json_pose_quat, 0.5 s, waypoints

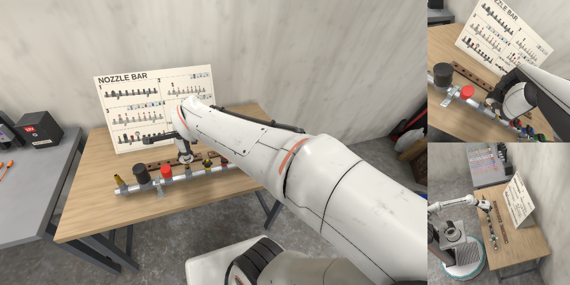R 481 111 184, 0 0 -100, 100 0 0, 19, tips 21 44 176, 33 85 178, 9 84 178, -14 61 79, -31 59 72. Base. Camera 19 134 680, 69 -20 -70, -28 -96 0
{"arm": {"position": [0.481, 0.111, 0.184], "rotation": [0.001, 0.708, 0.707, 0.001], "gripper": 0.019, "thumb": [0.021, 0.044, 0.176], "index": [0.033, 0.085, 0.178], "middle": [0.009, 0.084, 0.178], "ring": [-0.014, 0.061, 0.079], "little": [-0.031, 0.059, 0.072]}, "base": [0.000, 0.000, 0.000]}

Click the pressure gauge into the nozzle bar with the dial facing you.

{"arm": {"position": [0.482, 0.112, 0.183], "rotation": [0.000, 0.708, 0.707, 0.000], "gripper": 0.004, "thumb": [0.023, 0.061, 0.171], "index": [0.032, 0.077, 0.175], "middle": [0.008, 0.077, 0.174], "ring": [-0.014, 0.062, 0.079], "little": [-0.030, 0.059, 0.072]}}
